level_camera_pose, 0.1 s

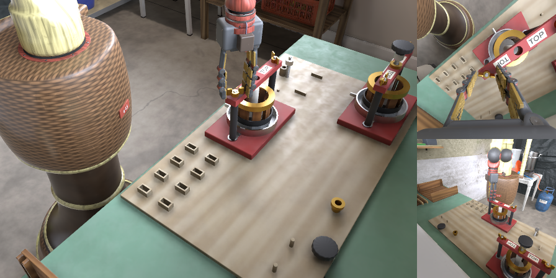R 66 569 781, -1 100 0, 95 1 32, 50. Camera 1530, 0 69 73, 100 0 0
R516642445499600500595501532050

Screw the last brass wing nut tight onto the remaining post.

R516642445499600500570500572050
